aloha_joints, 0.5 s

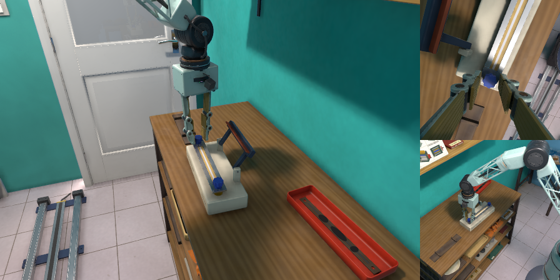R joints -20 34 98 0 48 -82, 760 264 108, 0 0 -100, -98 -20 0, 38. Torso joints 25. Camera 540 -580 613, 25 82 -52, 95 -31 -2
[-0.344, 0.588, 1.719, 0.007, 0.835, -1.429, 0.22, 0.025]

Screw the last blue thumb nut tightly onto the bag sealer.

[-0.346, 0.587, 1.722, 0.002, 0.830, -2.234, 0.22, 0.025]
